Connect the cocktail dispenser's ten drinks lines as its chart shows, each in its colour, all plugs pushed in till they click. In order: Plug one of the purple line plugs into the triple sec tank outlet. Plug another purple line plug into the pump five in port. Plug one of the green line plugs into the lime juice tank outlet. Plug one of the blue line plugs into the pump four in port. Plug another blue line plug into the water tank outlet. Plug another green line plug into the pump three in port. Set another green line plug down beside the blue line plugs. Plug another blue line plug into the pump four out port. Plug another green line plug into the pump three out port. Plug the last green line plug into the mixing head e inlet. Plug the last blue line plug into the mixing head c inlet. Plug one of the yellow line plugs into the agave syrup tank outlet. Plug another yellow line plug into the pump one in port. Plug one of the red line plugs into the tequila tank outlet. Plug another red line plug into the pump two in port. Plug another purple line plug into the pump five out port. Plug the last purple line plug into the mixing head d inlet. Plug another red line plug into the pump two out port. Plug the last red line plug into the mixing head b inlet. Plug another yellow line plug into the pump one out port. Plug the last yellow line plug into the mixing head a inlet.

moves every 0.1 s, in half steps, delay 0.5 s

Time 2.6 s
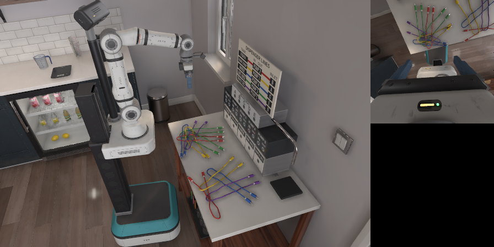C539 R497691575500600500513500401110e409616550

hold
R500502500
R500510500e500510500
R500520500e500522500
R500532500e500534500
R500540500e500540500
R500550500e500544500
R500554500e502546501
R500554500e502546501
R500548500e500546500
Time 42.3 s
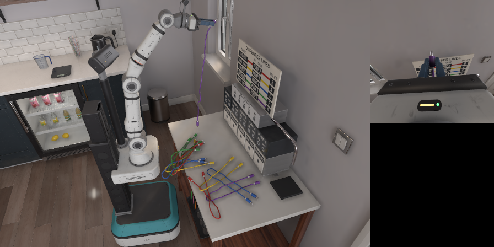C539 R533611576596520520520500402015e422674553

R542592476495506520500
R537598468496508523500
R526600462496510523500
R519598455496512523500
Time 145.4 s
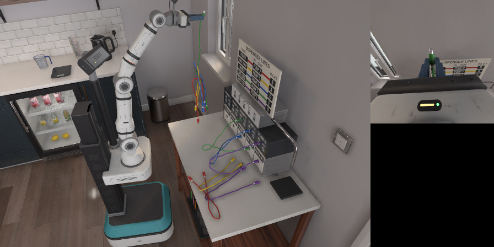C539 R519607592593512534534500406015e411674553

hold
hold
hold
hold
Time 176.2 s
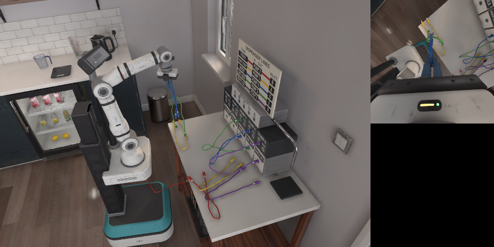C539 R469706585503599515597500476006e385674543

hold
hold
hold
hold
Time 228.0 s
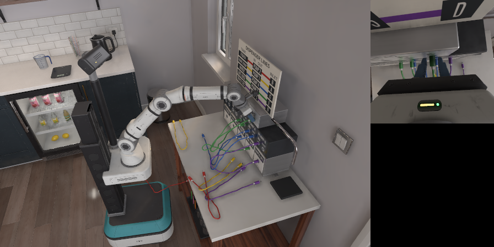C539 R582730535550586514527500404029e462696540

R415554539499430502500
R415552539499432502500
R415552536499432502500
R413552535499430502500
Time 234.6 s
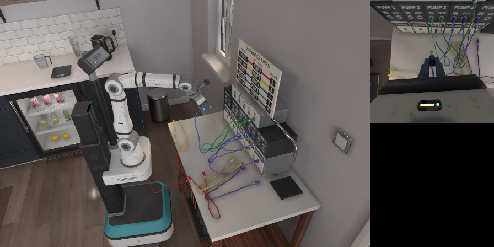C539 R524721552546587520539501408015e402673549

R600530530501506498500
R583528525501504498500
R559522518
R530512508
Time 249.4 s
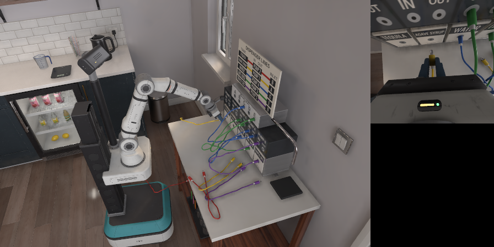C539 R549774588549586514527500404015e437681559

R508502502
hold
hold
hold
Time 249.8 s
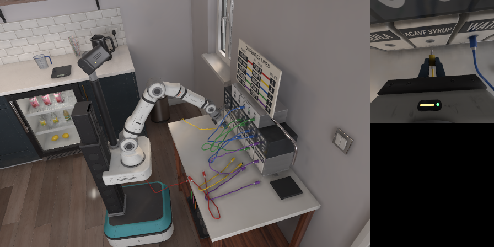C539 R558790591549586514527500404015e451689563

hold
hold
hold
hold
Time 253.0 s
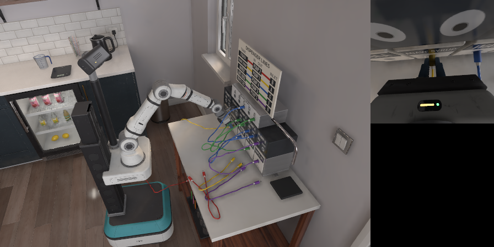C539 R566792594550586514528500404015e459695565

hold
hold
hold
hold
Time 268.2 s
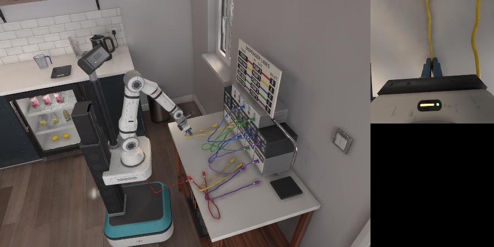C539 R496805595536592516540500408005e423677561

hold
hold
hold
hold
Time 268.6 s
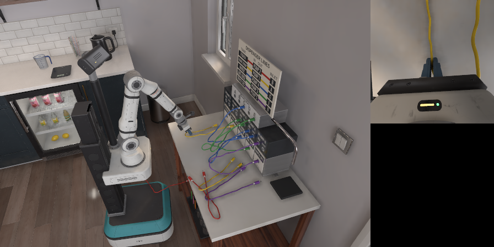C539 R496805595536592516540500408005e423677561

hold
R498482499
R497452498
R517430507502498497500
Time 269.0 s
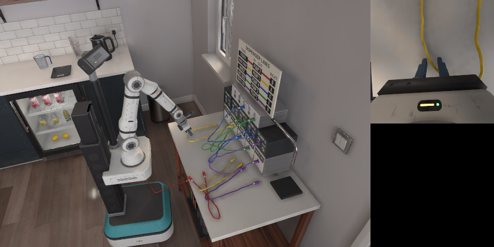C539 R496805595536592516540500408028e423677561

R553432524502494492500
R590450540504492489500
R608468548505492487500
R613486549507492488500
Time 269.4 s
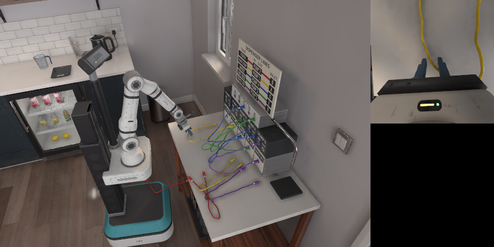C539 R496803595536592516540500408028e423677561

R609502547
R596512541503498495500
R575514534
R550512522
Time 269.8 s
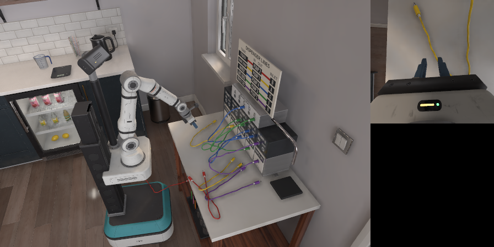C539 R507791600540590519544500410028e419676559

R525508509
R508502502
hold
hold
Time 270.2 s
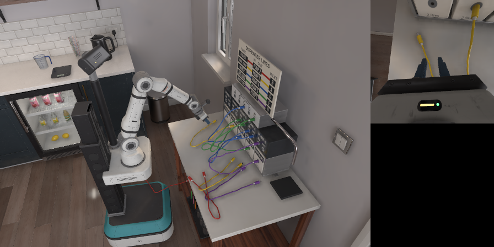C539 R528791608544587523546500411028e434681565

hold
R505504519501486498500
R509512540501472498500
R515520555502464497500
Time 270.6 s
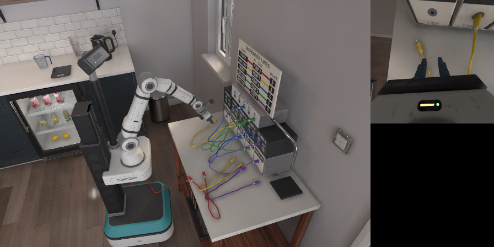C539 R533792610544587523546500411028e440684568

R515524555502464497500
R519534548504472498500
R521546540503484499500
R521546528500492500500
R516536521
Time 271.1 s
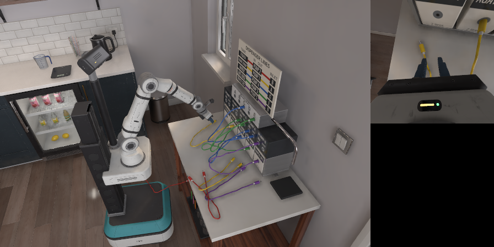C539 R534793614543586527554500416028e442685569

R508520509
hold
hold
hold
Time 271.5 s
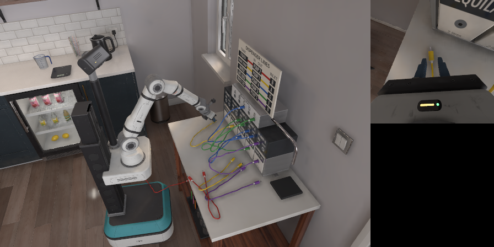C539 R538800623538585536569500428028e450691573

hold
R500498500500500500472
hold
R500500500
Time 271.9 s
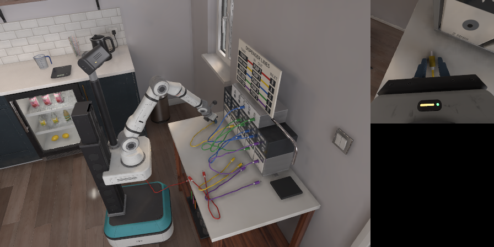C539 R540805626537585536570500429028e454694575

hold
hold
hold
R494484494500502500500
R483456481
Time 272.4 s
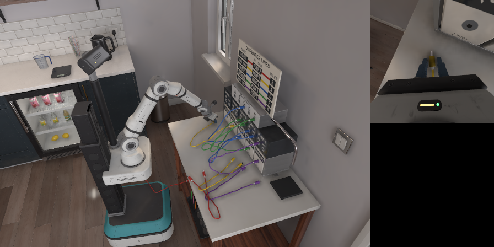C539 R540805626537585536570500429020e454694575

R482420476500510500500
R492394482500522500500
R508382493499534502500
R522376501499542502500
R530376504499548502500
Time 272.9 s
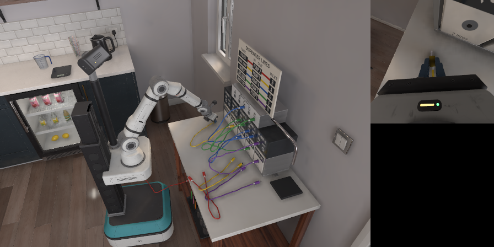C539 R540804626537585536570500428015e453693575

R533382507500548500500
R537406508500540500500
R546450513500526500500
R544486512500514500500
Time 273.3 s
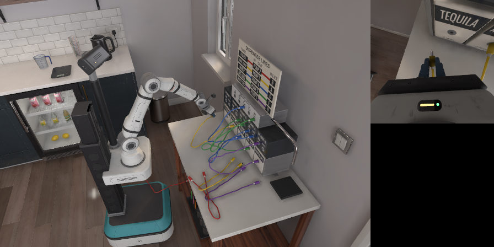C539 R538785622542585531560500420015e442686570

R527502509500506500500
R508498502
hold
hold
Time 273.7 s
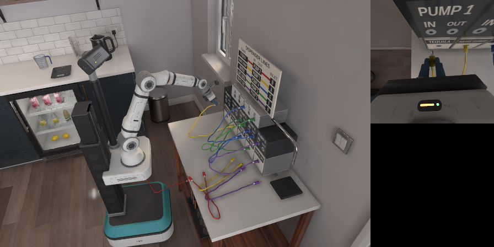C539 R544762623549586517533500406015e438684571

R500502500
hold
hold
hold
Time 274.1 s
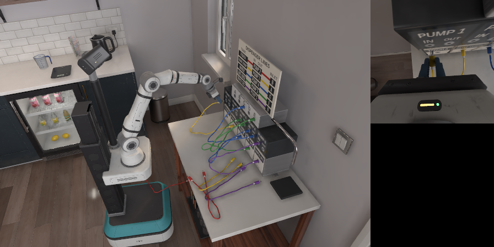C539 R550761625549586514527500404015e442686574

hold
R507496504
R515494511
R517496510
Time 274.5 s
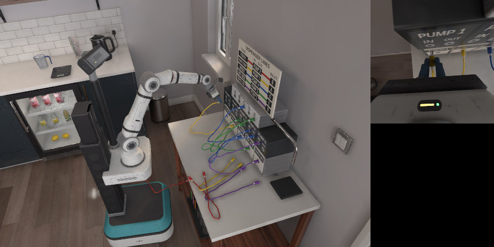C539 R550761625549586514527500404015e442686574

R514502508
R514504504
R516504505
R518502506
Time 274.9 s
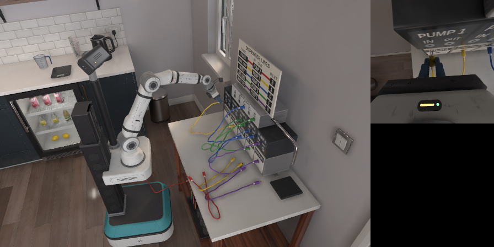C539 R550761625549586514527500404015e443687574

R521498508
R526498508
R527498509
R526498508
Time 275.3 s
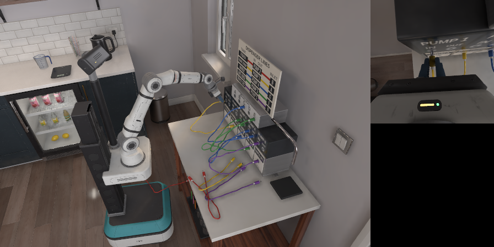C539 R554761627549586514527500404015e445689575

hold
R508500502
R500500500
R498500499
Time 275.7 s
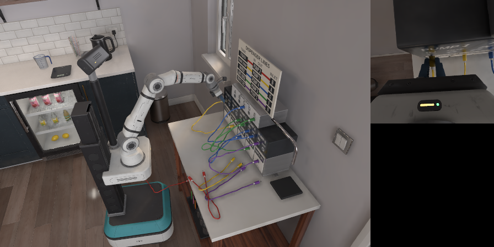C539 R556761627548587513526500404015e448691577

hold
hold
hold
hold
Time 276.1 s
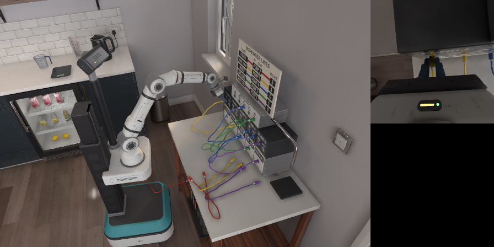C539 R557761628547587513527500404015e449691577

hold
R500500500500500500514
hold
hold
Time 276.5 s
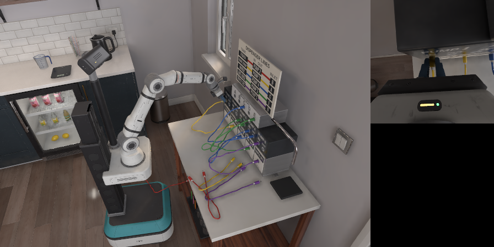C539 R557761628549586514527500404015e448690576

hold
R496494500
R484468495
R471440486
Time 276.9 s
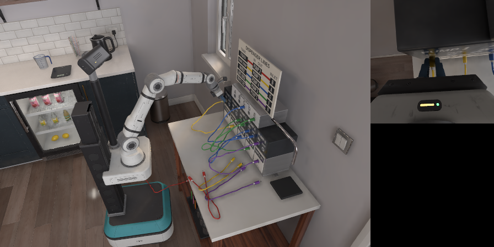C539 R557761628549586514527500404015e448690576

R465426452499500502500
R470434416499500506500
R477448388498500508500
R481458376498500508500
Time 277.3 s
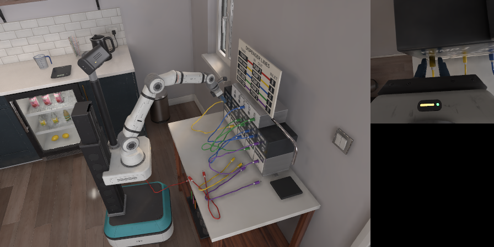C539 R557761628549586514527500404029e448690576

R482462374498500508500
R485460374497500510500
R485462374497500510500
R485462374497500510500
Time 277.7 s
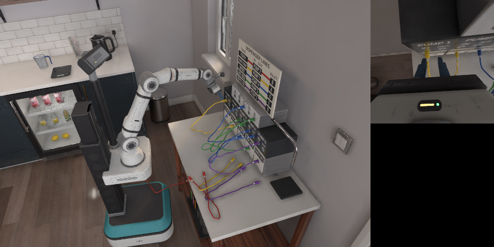C539 R551748619548587514527500404029e440684570

R483462373496502507500
R483464373496502507500
R484472371497500510500
R485484366497500510500
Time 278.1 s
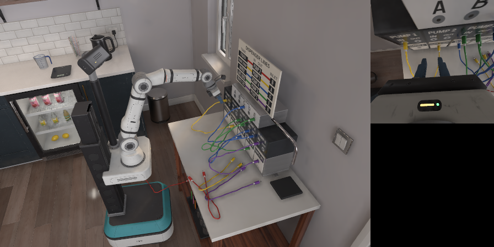C539 R547740594543589513527501404029e433680560

R485498366497500510500
R484506368495500509500
R484510368497500510500
R485516369497500510500
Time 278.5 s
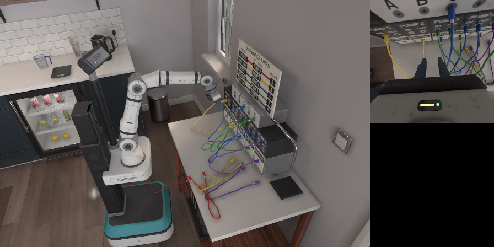C539 R543733569539592511527500404029e428678553

R484528371498500508500
R484542375496502507500
R484556380496502507500
R486564384496500507500
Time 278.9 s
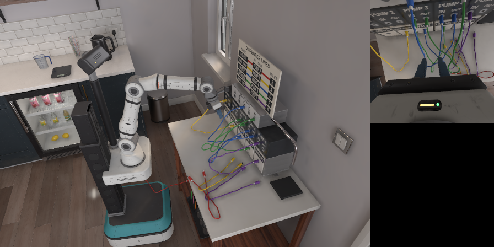C539 R540731543533594510527501404029e428678546

R487570386496500507500
R486570388496500507500
R484568387496500507500
R484570387498500508500
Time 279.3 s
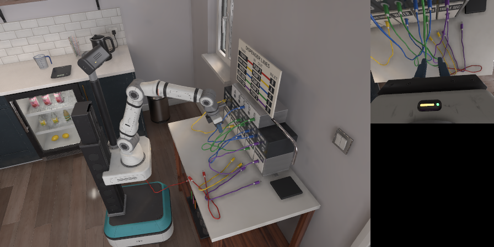C539 R536736517527596509527501404029e432679539

R487570386498500508500
R486570388498500508500
R486568388496500507500
R486570388496500507500
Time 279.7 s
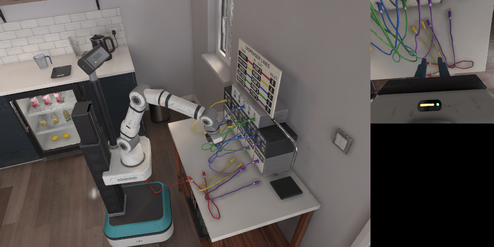C539 R533750494523597507527500404029e437683531

R487570386496500507500
R486570388496500507500
R487568391496502507500
R487562398496500507500
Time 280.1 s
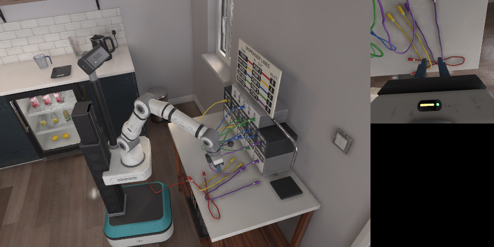C539 R530764471517598506527501404029e444689519

R489552415497500505500
R491540435498500503500
R495522465
R498510483
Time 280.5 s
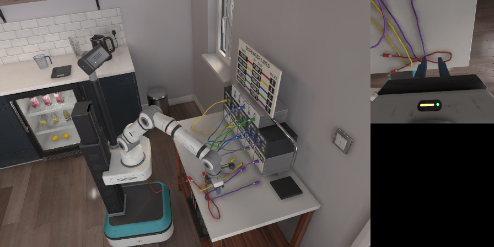C539 R527778449512599504528501404029e451700505

hold
hold
hold
hold
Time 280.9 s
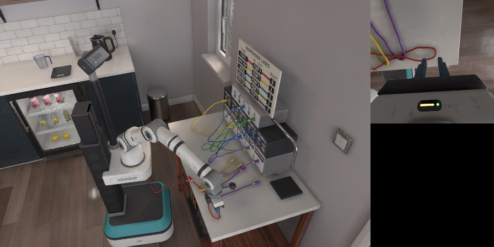C539 R525789431508600503527500404029e455711494

hold
hold
R502530504
R507558508
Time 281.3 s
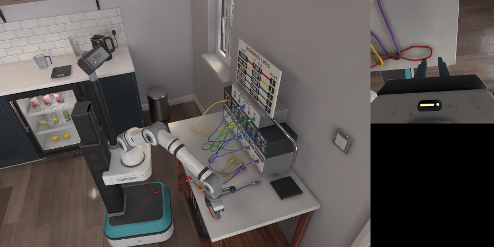C539 R525790429508600502527500404029e456713493

R508574509
R508564507
R505552503
R503540502
R502522501
hold
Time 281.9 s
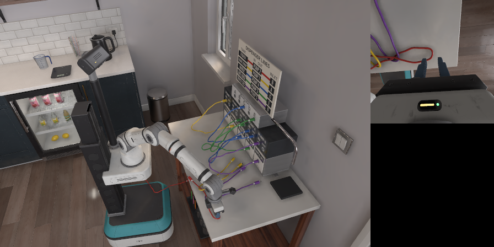C539 R525795430508600502527500404029e457714492

hold
R500502500499500502472
hold
hold
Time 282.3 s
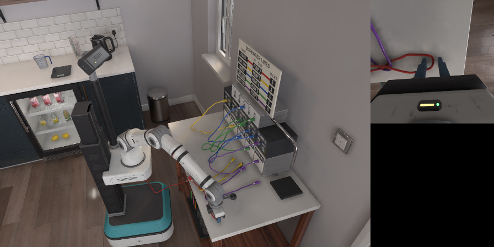C539 R526807431508600502527500404029e459718491

hold
hold
hold
hold
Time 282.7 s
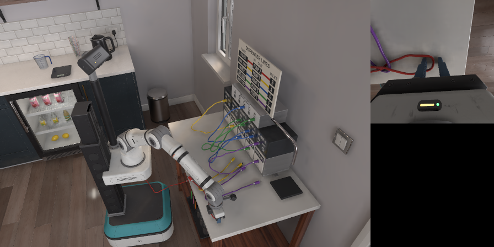C539 R526807431508600502527500404029e459718491

hold
R508472498494500494500
R515442497487502490500
R522416499482502487500
